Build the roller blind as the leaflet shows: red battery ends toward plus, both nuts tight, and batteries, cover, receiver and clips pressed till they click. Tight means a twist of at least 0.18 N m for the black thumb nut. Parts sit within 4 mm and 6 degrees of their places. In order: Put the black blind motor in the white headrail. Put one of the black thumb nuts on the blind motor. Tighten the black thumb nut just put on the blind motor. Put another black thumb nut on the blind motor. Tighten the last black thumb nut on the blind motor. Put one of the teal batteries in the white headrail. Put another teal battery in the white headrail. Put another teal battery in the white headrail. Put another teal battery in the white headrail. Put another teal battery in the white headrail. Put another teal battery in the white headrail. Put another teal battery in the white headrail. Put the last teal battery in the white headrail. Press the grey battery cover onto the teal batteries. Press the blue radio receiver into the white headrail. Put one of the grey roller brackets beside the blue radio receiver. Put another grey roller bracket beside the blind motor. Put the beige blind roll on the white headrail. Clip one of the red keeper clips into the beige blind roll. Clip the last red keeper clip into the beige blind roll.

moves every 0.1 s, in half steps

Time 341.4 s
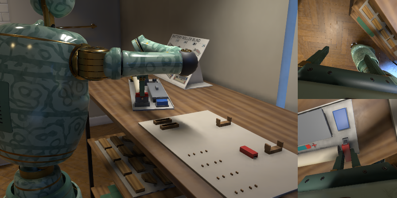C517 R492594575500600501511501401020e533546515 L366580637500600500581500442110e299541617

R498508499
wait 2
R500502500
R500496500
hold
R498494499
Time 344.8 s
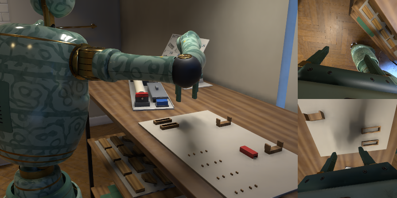C517 R539587531499600501412500453067e527542462 L366580637500600500581500442110e299541617

R586510392498576499500
R581510389498576499500e459496432
R575510386498576499500e460500444
R572512384498576499500e462502452
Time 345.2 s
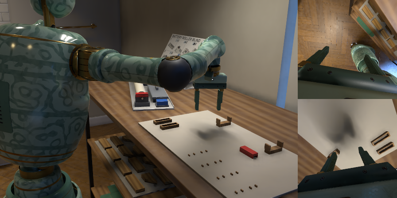C517 R556589508499600501400499506067e518541447 L366580637500600500581500441110e299541617

R568514382498578499500
R565514380499578497500
R559514378498576499500
R555516377498574499500
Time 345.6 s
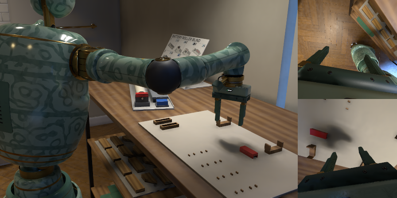C517 R569592483499600501418499558067e511541439 L366580637500600500581500442110e299541617

R548518383498572499500e484508484
R538518396498564499500
R530518416498550499500
R520516442498534499500
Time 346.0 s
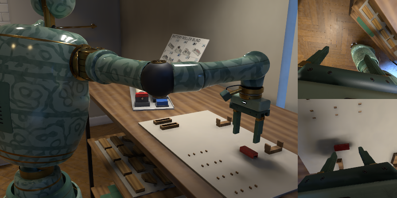C517 R576596463499600501449499586067e508542437 L366580637500600500581500441110e299542617

R513512464499520497500
R506508485498510499500
hold
R500500500
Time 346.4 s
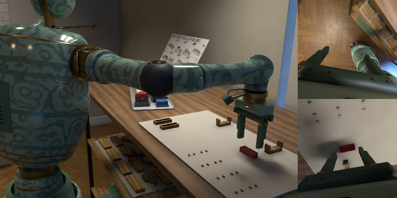C517 R577597460500600500455500589067e508542437 L366580637500600500581500442110e299542617

hold
hold
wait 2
R500516500
R500532500
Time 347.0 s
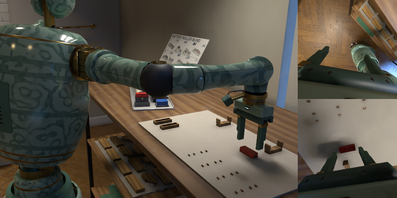C517 R577598460500600500455500589067e508543437 L366580637500600500581500442110e299541617

R500536500
R500528500
R500516500
hold
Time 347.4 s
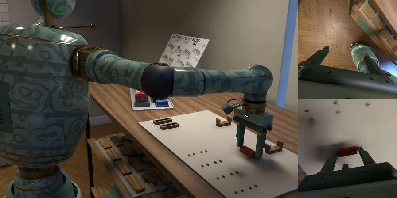C517 R577604460500600500455500589067e508544437 L366580637500600500581500442110e299542617

hold
R498498499501500498476
hold
hold
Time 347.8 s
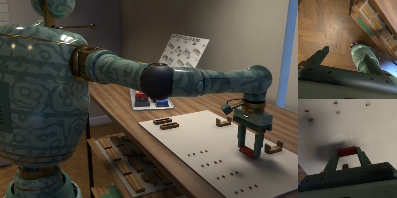C517 R577604460501600501455500589055e508544437 L366580637500600500581500442110e299542617

R500500500
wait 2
R496482507500498500500
R491466520497494501500
R482464547496488500500e504498502
